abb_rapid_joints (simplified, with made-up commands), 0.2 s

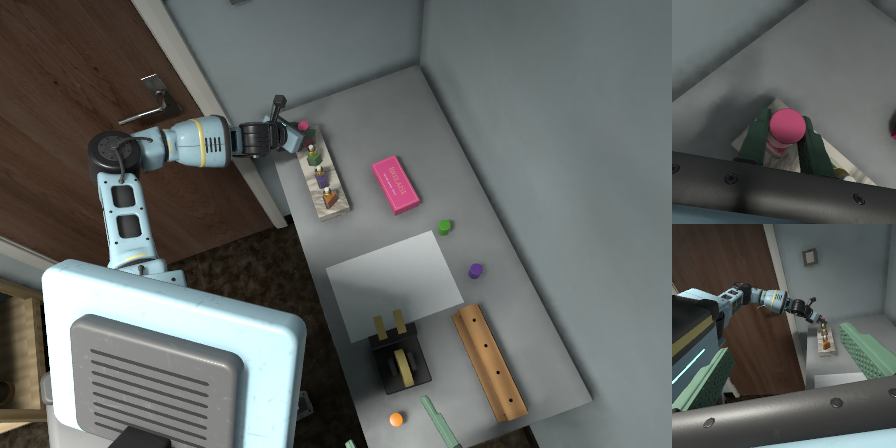R joints 75 31 -22 121 -64 65 -21, 377 -54 442, -15 99 -7, 99 15 -2, 110. L joints 81 97 -87 95 -134 27 62, 436 700 85, 60 36 -71, 51 -86 0, 28. Torso joints 438. Base. Camera 388 -40 1171, 3 38 -92, 94 -34 -11
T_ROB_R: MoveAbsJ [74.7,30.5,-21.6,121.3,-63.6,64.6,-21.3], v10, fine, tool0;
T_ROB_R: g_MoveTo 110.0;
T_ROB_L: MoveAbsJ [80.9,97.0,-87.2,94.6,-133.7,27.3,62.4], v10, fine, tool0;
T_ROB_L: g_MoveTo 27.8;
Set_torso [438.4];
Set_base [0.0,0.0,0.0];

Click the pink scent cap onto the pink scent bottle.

T_ROB_R: MoveAbsJ [75.2,30.3,-21.8,121.1,-63.8,64.5,-21.0], v20, fine, tool0;
T_ROB_L: MoveAbsJ [80.7,96.7,-86.0,94.2,-129.6,28.8,58.4], v30, fine, tool0;
T_ROB_L: g_MoveTo 12.5;
Set_torso [437.5];
Set_base [0.0,0.1,0.0];
